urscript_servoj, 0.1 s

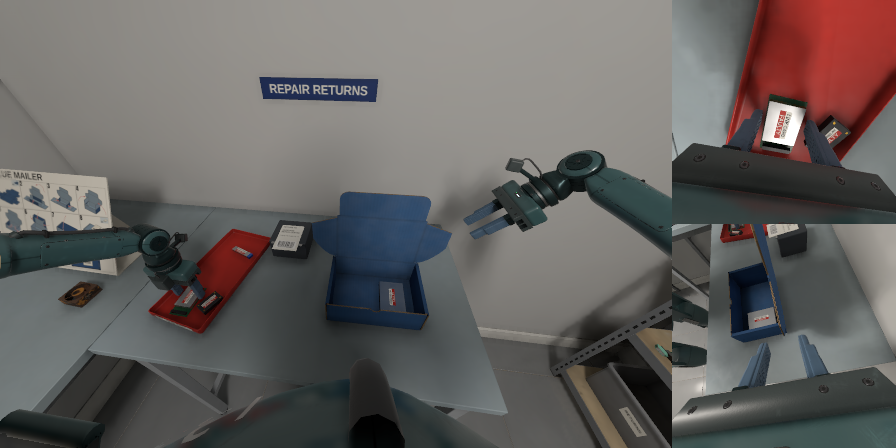R joints 74 49 -68 63 117 -85 -79, 561 -272 224, 1 67 -75, 100 -1 0, 40. L joints 89 69 -124 86 92 -55 14, 420 463 25, 1 0 -100, -4 -100 0, 59. Torso joints 502. Base. Head 7 40. Camera 114 10 579, 76 9 -65, 12 -99 0
servoj([1.2900, 0.8530, -1.1838, 1.0940, 2.0422, -1.4814, -1.3729]) # right
rq_move(161) # right
servoj([1.5537, 1.2091, -2.1617, 1.5017, 1.6110, -0.9531, 0.2385]) # left
rq_move(119) # left
set_torso([0.502])
set_base([0.000, 0.000, 0.0000])
set_head([0.1191, 0.7014])

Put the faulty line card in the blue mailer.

servoj([1.5393, 1.2029, -2.1614, 1.4935, 1.6117, -0.9395, 0.2380]) # left
set_base([0.000, 0.000, 0.0003])
